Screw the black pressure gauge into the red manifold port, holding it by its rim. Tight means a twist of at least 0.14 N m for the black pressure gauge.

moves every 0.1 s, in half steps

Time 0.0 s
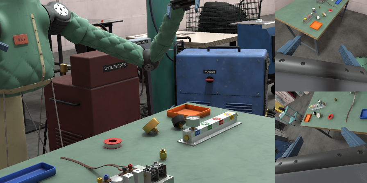C514 R404549569587548508485542411110e282613612 L547536738483549415407521530110e511603855

R498496504500500500497 L498498504
R514502508490498502500
R539508515476492505494
R562514523465488509500
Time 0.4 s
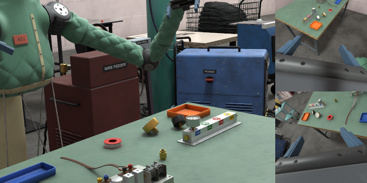C514 R410551571586551506488531406104e282611610 L546535738484549415407521530110e511603855

R573518528458486510496 L501498503
R581520534453484512500e529462465
R593524537447480516495e545456459
R603524540443476518500e563454454
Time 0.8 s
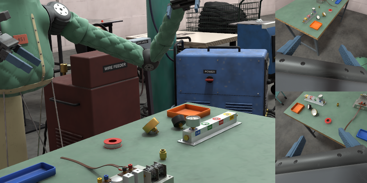C514 R429557578579561497500494400095e287602603 L547535738483549415407521530110e511603855

R606526541443474520495e581462456
R602526542444472521500e596476462
R600524541446470522500e611486469
R601524539448470523496
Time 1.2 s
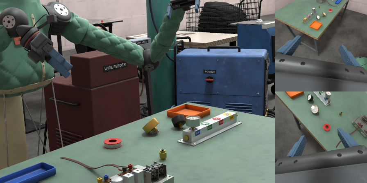C514 R449562585571569487522461411090e305596595 L547536738483549415407521530110e511603855

R605524541449468525500
R604524542452468529495
R602524542454466530500
R602524542456464530496
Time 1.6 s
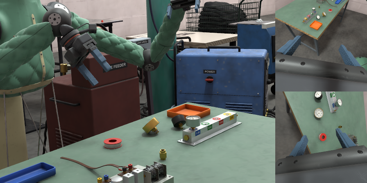C514 R472569593560576477552440439081e332591591 L547536738483549415407521530110e511603855

R603524540455464532500e634480505
R603524540458464536495e635476512
R601524539462464536500
R599524538464462536495
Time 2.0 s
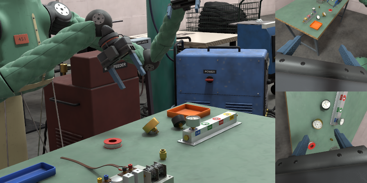C514 R498576603545582465583447482067e359585592 L547536739483549415407521530110e511602855

R600526541465460539500
R598528535467460540496 L496496500
R596536530468458542500e621460539
R580548516472460542500e602474542
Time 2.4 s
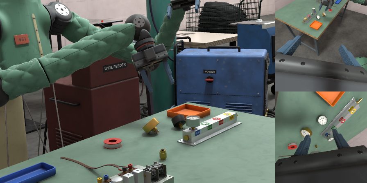C514 R518583609532584457595471515063e384575598 L547536739483549415407521530110e511602856

R558562498478464538500
R534560483484472530500
R514550480490482522500 L495496498
R502528486495490511500
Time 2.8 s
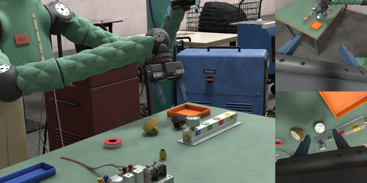C514 R527596607521585451592500538063e394571603 L547536738483549415407521530110e511602855

hold
hold
R497498501 L497496501
hold
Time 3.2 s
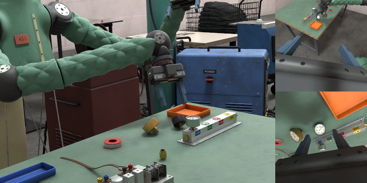C514 R527597607521585451592500539063e395571603 L547536739483549414407521530110e511602856

hold
hold
R495494498
hold
R494496499
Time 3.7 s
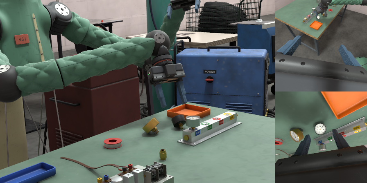C514 R527597606521585451592500539063e394571602 L547536739483549415407521530110e511602855

hold
hold
R502508490500500500488
R505520480
